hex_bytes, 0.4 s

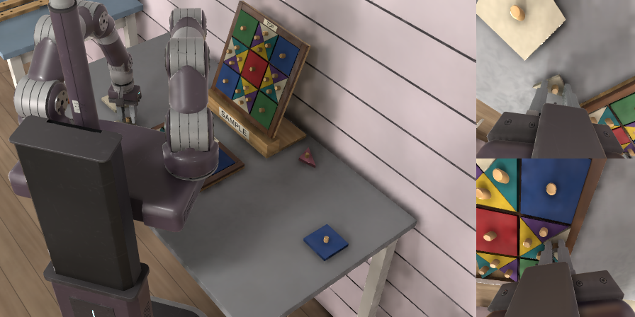R -113 1352 1335, 0 100 0, 87 0 -49, 13. L -350 1362 1609, 0 100 -1, 98 0 -18, 32. Base. Camera 1389, 1 69 72, 100 -1 0

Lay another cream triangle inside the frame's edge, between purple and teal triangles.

7FB7FC729800800800FFF800800800800800800AA0800800800
